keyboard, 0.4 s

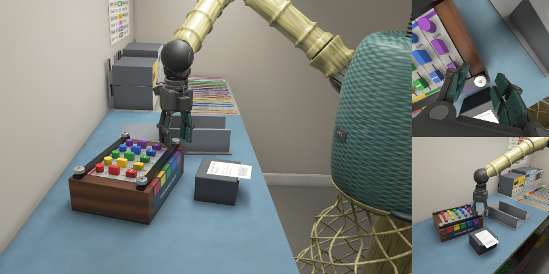R -71 386 935, -1 100 0, 83 1 55, 56. Base. Camera 511, 2 38 93, 100 -4 0

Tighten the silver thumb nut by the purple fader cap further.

> r26 x1
